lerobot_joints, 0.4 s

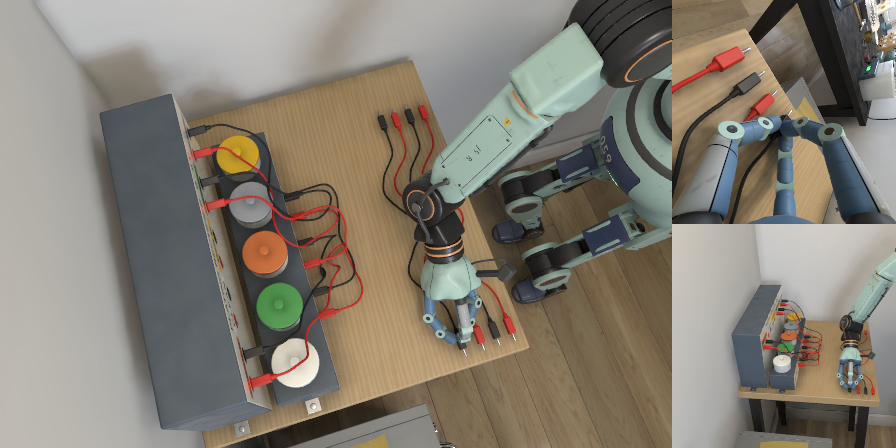R joints -9 39 103 -109 -52 97, 452 274 23, -5 76 -64, 85 37 38, 3, tips 0 -12 145, 3 2 141, -10 8 146. Torso joints 229. Camera 668 385 1026, -6 -33 -94, -97 22 -2
{"j1.pos": -9.3, "j2.pos": 39.2, "j3.pos": 102.6, "j4.pos": -108.7, "j5.pos": -51.7, "j6.pos": 97.2, "grip.pos": 2, "thumb_x.pos": 0.0, "thumb_y.pos": -12.1, "thumb_z.pos": 145.3, "index_x.pos": 3.1, "index_y.pos": 2.2, "index_z.pos": 140.6, "middle_x.pos": -10.3, "middle_y.pos": 8.1, "middle_z.pos": 145.6, "t1.pos": 229.2}

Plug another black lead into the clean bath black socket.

{"j1.pos": -8.2, "j2.pos": 34.1, "j3.pos": 103.5, "j4.pos": -112.4, "j5.pos": -53.8, "j6.pos": 101.9, "grip.pos": 0, "thumb_x.pos": 0.0, "thumb_y.pos": -5.3, "thumb_z.pos": 142.1, "index_x.pos": 5.2, "index_y.pos": 3.3, "index_z.pos": 142.6, "middle_x.pos": -3.0, "middle_y.pos": -2.6, "middle_z.pos": 140.1, "t1.pos": 229.2}
